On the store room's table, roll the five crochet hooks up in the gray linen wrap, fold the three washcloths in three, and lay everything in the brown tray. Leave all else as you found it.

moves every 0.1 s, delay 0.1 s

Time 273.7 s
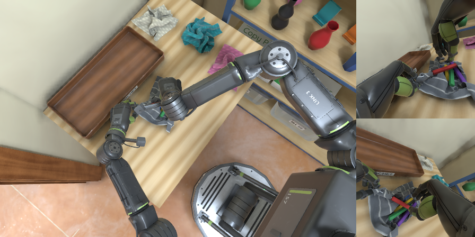C576 R490710328500600500483500599026t515526624i521567625m504568625r487568622l473570609e565641328 L462719318530587540516537408000t516456622i521443625m504446624r488448622l473446609e487688211

hold
hold
hold
hold
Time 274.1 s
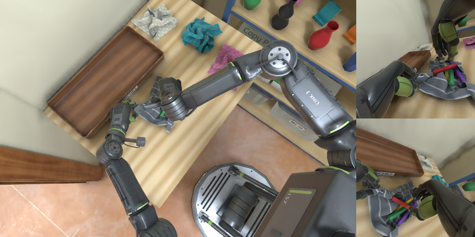C576 R490710328500600500483500599026t515526624i521567625m504568625r487568622l473570609e565641328 L462719318530587540516537408000t516456622i521443625m504446624r488448622l473446609e487689211

hold
hold
hold
hold
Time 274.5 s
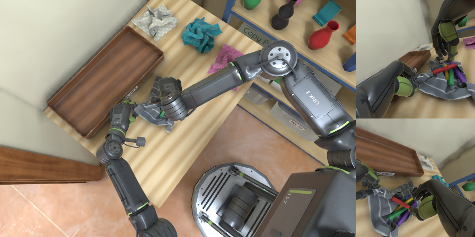C576 R490710328500600500483500599026t515526624i521567625m504568625r487568622l473570609e565641328 L462719318530587540516537408000t516456622i521443625m504446624r488448622l473446609e487688211

hold
hold
hold
hold
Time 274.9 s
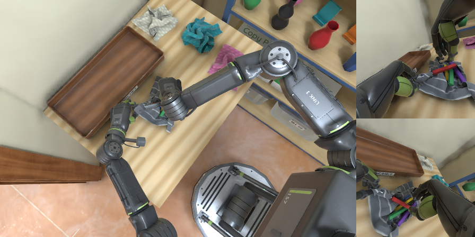C576 R490710328500600500483500599026t515526624i521567625m504568625r487568622l473570609e565641328 L462719318530587540516537408000t516456622i521443625m504446624r488448622l473446609e487689211

hold
hold
hold
hold
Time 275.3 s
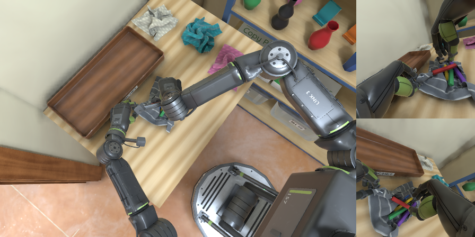C576 R490710328500600500483500599026t515526624i521567625m504568625r487568622l473570609e565641328 L462719318530587540516537408000t516456622i521443625m504446624r488448622l473446609e487688211

R500501498499499503500t500501500i500499500m500499500r500499500l500499500
R500504495499497507500r500498500
R501507494498495509500t500505499i500497499
R502510494498495508500t499500500i500499500l500499500
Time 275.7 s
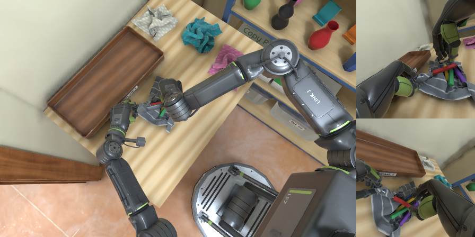C576 R489712326492600498479500598024t515528624i521566625m504567625r487566622l473569609e568643330 L462719318530587540516537408000t516456622i521443625m504446624r488448622l473446609e487689211

R501512496499497505500t500504499i500498499m500499499
R501513498t501507498i500496499m500497499
R500510499500500501500t501513497i500493498m500496499
R500508499
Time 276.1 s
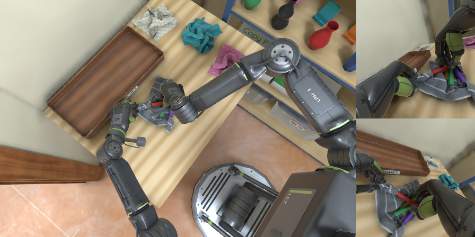C576 R490717325487599497476500597016t516533623i521563624m504565624r487566622l473568609e569645331 L462719318530587540516537408000t516456622i521443625m504446624r488448622l473446609e487689211

Rt499493502i500504501m500501501
Ri500506502
Rt499487503
Rt500495501m500501500
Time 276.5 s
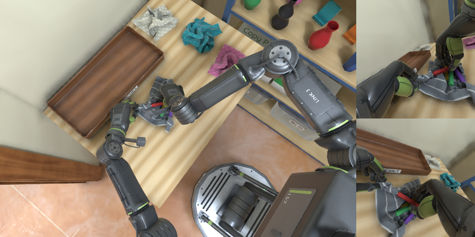C576 R489719325487599497476500597019t515531624i521565625m504565625r487566622l473568609e569646331 L462719318530587540516537408000t516456622i521443625m504446624r488448622l473446609e487688211

hold
Rt500501500
hold
hold
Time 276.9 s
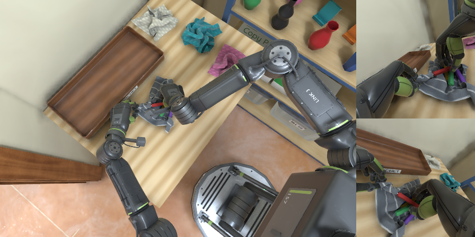C576 R489719325487599497476500597022t515528624i521565625m504565625r487566622l473568609e569646331 L462719318530587540516537408000t516456622i521443625m504446624r488448622l473446609e487688211

Rt500503500i500497500m500498500r500497500l500497500
Rt500504499i500498500m500499500
Rt500502500i500498500m500498500r500498500
Rt500503500i500498500
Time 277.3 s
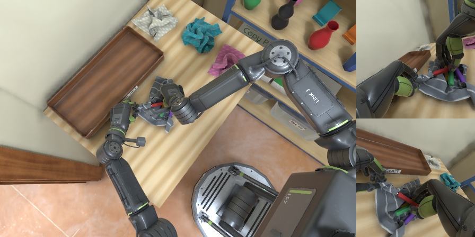C576 R489719325487599497476500597018t515531624i521563625m504564625r487564622l473566609e569646331 L462719318530587540516537408000t516456622i521443625m504446624r488448622l473446609e487688211

Rt500500501i500498500m500498500r500498500l500498500
Rt500502500m500499500r500497500l500497500
Ri500498500m500498500r500498500
Rt500504499m500499500r500499500
Rt500502500i500498500m500498500r500498500l500498500
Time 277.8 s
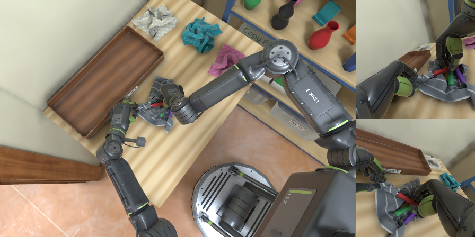C576 R489719325487599497476500597013t515533624i521561625m504562625r487561622l473563609e569646331 L462719318530587540516537408000t516456622i521443625m504446624r488448622l473446609e487688211

Rt500502500m500499500r500497500l500498500
Ri500498500m500498500r500498500l500498500
Rt500502499m500499500r500499500
Rt500507498i500496499m500498500
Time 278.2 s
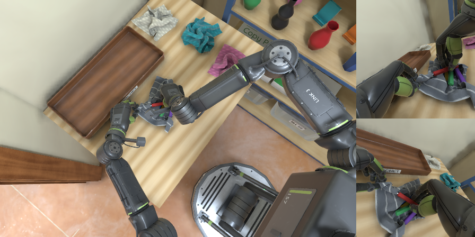C576 R489719325487599497476500597010t515535624i521559626m504560625r487559622l473561609e569646331 L462719318530587540516537408000t516456622i521443625m504446624r488448622l473446609e487688211

Rt501511497i500494498m500498499
Rt501508498i500495498r500495500l500495500
Rt500504499
Rt500503499i499497499m500499500
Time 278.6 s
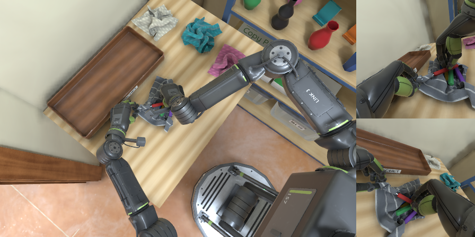C576 R489719325487599497476500597001t515541623i521556624m504558624r487556622l473557609e569646331 L462719318530587540516537408000t516456622i521443625m504446624r488448622l473446609e487688211

Rt501505498i499496499
Rt501507498m500499500
Ri500496499m500499500l500499500
hold
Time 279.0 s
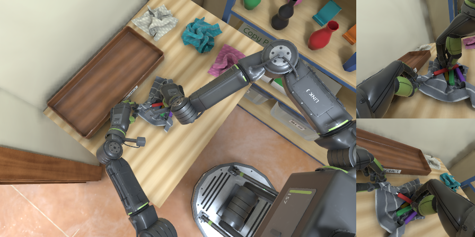C576 R489719325487599497476500597001t515541623i521555625m504557624r487555622l473556609e569646331 L462719318530587540516537408000t516456622i521443625m504446624r488448622l473446609e487688211

Ri500495499m500498500
Rt501508497l500499500
hold
Ri500495498l500499500
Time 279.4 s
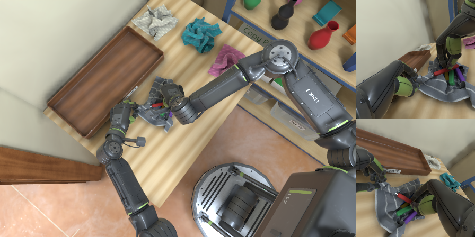C576 R489719325487599497476500597000t516545622i521553625m504556624r487554622l473554609e569646331 L462719318530587540516537408000t516456622i521443625m504446624r488448622l473446609e487688211

Rt500499501i500499500r500499500
Rt500499501
Rt499495503i500499501m500498501r500497500l500499500
Rt500498502i500497501m500497501
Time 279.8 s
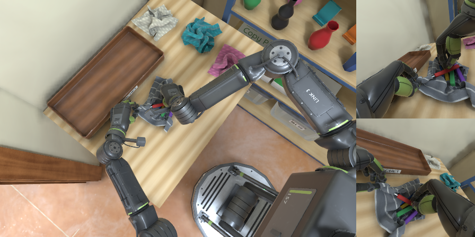C576 R489719325487599497476500597000t515544622i521553625m504555624r487553622l473554609e569646331 L462719318530587540516537408000t516456622i521443625m504446624r488448622l473446609e487688211

Rt500500502m500496501
R502499500t500501500i500498499m500499500
R504499500t501506498i500496498m500499499
R506498501t501506497r500496500l500496500
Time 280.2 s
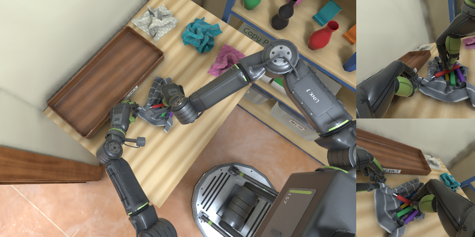C576 R490719325487599497476500597000t515542624i521549625m504552625r487551622l473553609e569646332 L462719318530587540516537408000t516456622i521443625m504446624r488448622l473446609e487688211

R507498501t501507498i500498499m500498499r500501500l499498500
R508498501t501508498i499498499r500501500l500501500
R509498501t502510497i499497498m500498499
R510497502t502509498m500498500l500502500
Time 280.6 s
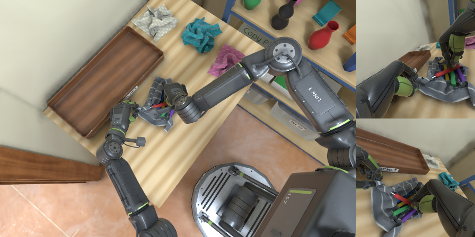C576 R493719326487599497476500597000t513542624i521549625m504551625r487551622l473552609e571646333 L462719318530587540516537408000t516456622i521443625m504446624r488448622l473446609e487688211

Rt503511496
R503498500t503510497
Rt503508497i500498499
Rt503507498
Rt502503499i501501500m500500499
Rt502503499
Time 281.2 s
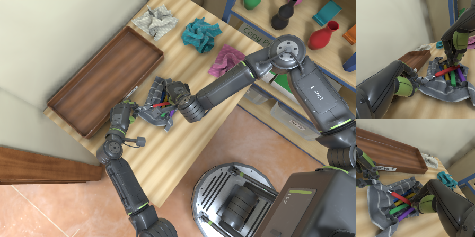C576 R495718327487599497476500597000t513541625i521549625m504551625r487551622l473553609e573645334 L462719318530587540516537408000t516456622i521443625m504446624r488448622l473446609e487688211

Rm501500500
Rm500499500
hold
hold
hold
Rt501503499i500502500
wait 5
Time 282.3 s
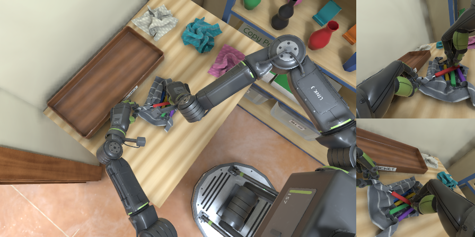C576 R495718326487599497476500597000t513541624i521549625m504551625r487551622l473553609e573645334 L462719318530587540516537408000t516456622i521443625m504446624r488448622l473446609e487688211

hold
hold
hold
Ri501502500
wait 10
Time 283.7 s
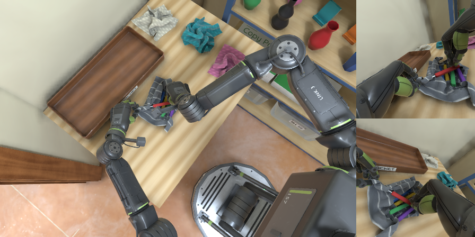C576 R495718326487599497476500597000t513541624i522549625m504551625r487551622l473553609e573645334 L462719318530587540516537408000t516456622i521443625m504446624r488448622l473446609e487688211

hold
hold
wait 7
R500498499i500503500
R500497499500500499500t501501499i500504501m500501500r500501500l500501500
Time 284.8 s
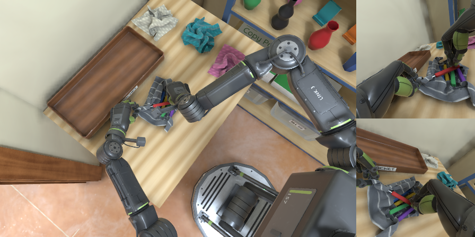C576 R495718326487599497476500597000t513541624i522549625m504551625r487551622l473553609e573645334 L462719318530587540516537408000t516456622i521443625m504446624r488448622l473446609e487688211

R499497499501500498500t501496499i501511502m500505500r500505500l500505500
R499496499501500497500t501495500i501509501r500506500l500506500
R498497498t501491500i501513501m500509500r500509500l500506500
R496497497500500498500t500494500i500510500m500506500r500505500l500505500
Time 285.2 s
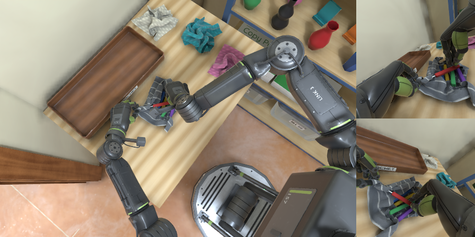C576 R494717326490599498476500597002t514537624i522554627m504555625r487556622l473558609e572645333 L462719318530587540516537408000t516456622i521443625m504446624r488448622l473446609e487688211

R494498496t500494500i499509498m500507500r500506500l500507500
R492498495i499505499r500504500l500506500
R490499494t501496500i500504499m500505500r500505500l500506500
R490500494i500502500
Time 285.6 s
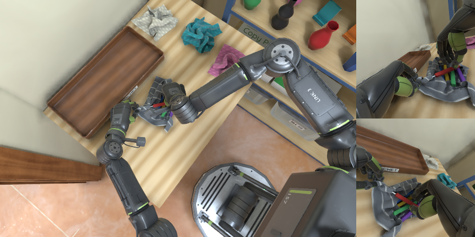C576 R491717325492600497476501597018t514530624i521564626m504563625r487563622l473565609e569645331 L462719318530587540516537408000t516456622i521443625m504446624r488448622l473446609e487688211

R493503496
R497506497r500501500
R500507499
R500507499t500500501
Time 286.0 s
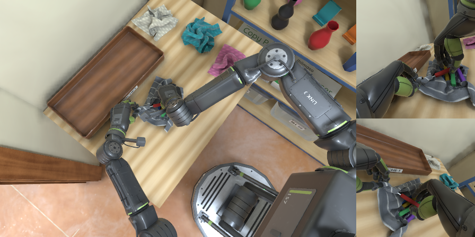C576 R488719324492600497476501597022t515528624i521566626m504565625r487566622l473568609e566646329 L462719318530587540516537408000t516456622i521443625m504446624r488448622l473446609e487688211

R500506499
R501505499
hold
hold
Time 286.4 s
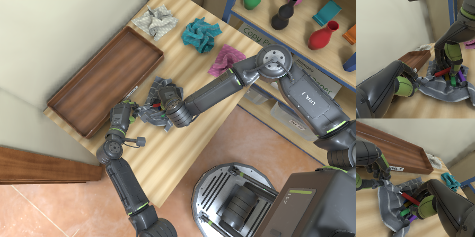C576 R488722324492600497476500597022t515528625i521566626m504565625r487566622l473568609e565648329 L462719318530587540516537408000t516456622i521443625m504446624r488448622l473446609e487689211

hold
hold
hold
hold
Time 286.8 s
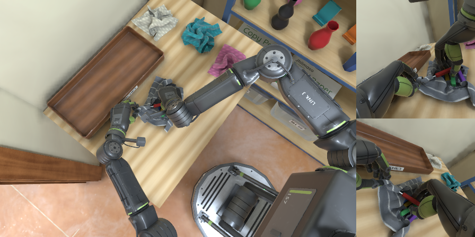C576 R488722324492600497476500597022t515528625i521566626m504565625r487566622l473568609e565648329 L462719318530587540516537408000t516456622i521443625m504446624r488448622l473446609e487688211

hold
Rt500504499i499498499r500498500l500498500
Rt501508498i499496499m500499500
Rt500503500i500499500m500501501r500498500l500498500
Rt501504499i500498500m500499500
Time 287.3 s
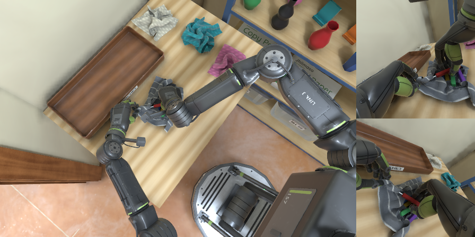C576 R488722324492600497476500597015t515534624i521563625m504565625r487564622l473566609e565648329 L462719318530587540516537408000t516456622i521443625m504446624r488448622l473446609e487688211

Rt500505499i500497500m500498500
Rt500499500i500501500m500499500
Rt500502500i500499500m500499500r500497500l500497500
Rt500505499i500497499m500498499
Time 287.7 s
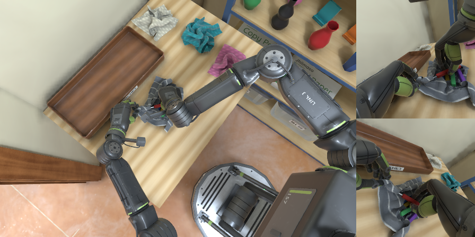C576 R488722324492600497476500597014t515535624i521563625m504564625r487563622l473565609e565648329 L462719318530587540516537408000t516456622i521443625m504446624r488448622l473446609e487688211

Rr500496500l500496500
Rr500497500l500497500
Ri500497499r500497500
Rr500498499
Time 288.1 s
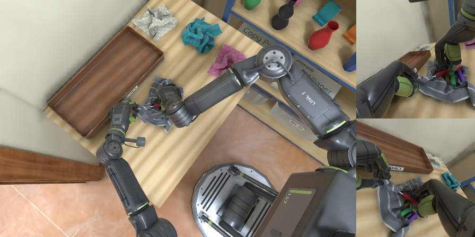C576 R488722324492600497476500597009t515537623i521561625m504562624r487560622l473561609e565648329 L462719318530587540516537408000t516456622i521443625m504446624r488448622l473446609e487688211

Rl500499500
Rm500499500
hold
hold
Rt500505498i500497499
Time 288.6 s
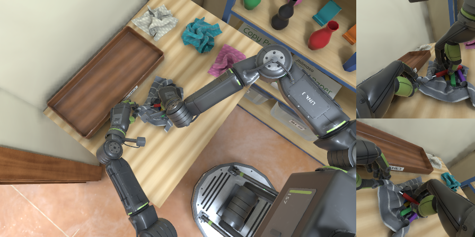C576 R488722324492600497476500597009t516537623i521561625m504562624r487559621l473560609e565648329 L462719318530587540516537408000t516456622i521443625m504446624r488448622l473446609e487688211

hold
hold
R503499500t500504499i500496499
R505498501
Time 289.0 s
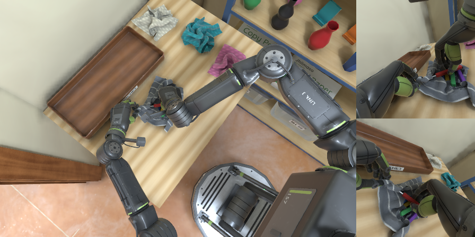C576 R488722324492600497476500597009t516538623i521561625m504561624r487559621l473560609e565648329 L462719318530587540516537408000t516456622i521443625m504446624r488448622l473446609e487688211

R507497501
R508497501
R509496502
R510495502
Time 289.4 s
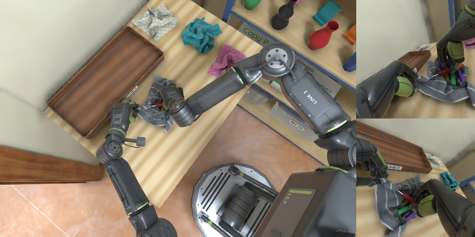C576 R491721324492600497476500597009t516537623i521561625m504561624r487559621l473560609e567647330 L462719318530587540516537408000t516456622i521443625m504446624r488448622l473446609e487688211

R510495502
R510495502
R511495501
R511494502
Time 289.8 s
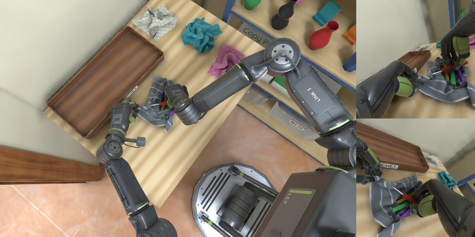C576 R495720325491600497476500597009t516537623i521561625m504561624r487559621l473560609e571646332 L462719318530587540516537408000t516456622i521443625m504446624r488448622l473446609e487688211

R510494501
R509494502
R508495501
R508495501
